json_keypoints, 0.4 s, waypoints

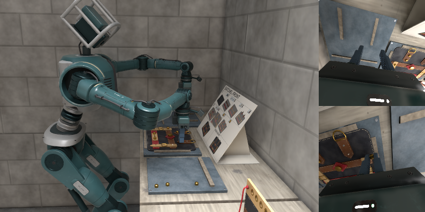R 467 -144 56, 0 0 -100, 0 -100 0, 13. L 548 279 129, 0 0 -100, 0 -100 0, 48. Base. Camera 289 -1296 539, 6 96 -27, 100 -6 2
{"right": {"points": [467.8, -144.5, 176.4, 467.3, -127.9, 56.5, 467.5, -160.5, 56.4]}, "left": {"points": [548.4, 279.8, 248.8, 548.3, 245.1, 128.9, 548.5, 313.4, 128.6]}, "base": [0.0, 0.0, 0.000]}

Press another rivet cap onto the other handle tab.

{"right": {"points": [503.7, -66.6, 174.9, 504.1, -52.6, 55.0, 504.3, -79.4, 54.9]}, "left": {"points": [548.6, 280.0, 248.8, 548.3, 245.2, 129.0, 548.5, 313.4, 128.6]}, "base": [0.0, -0.1, 0.000]}
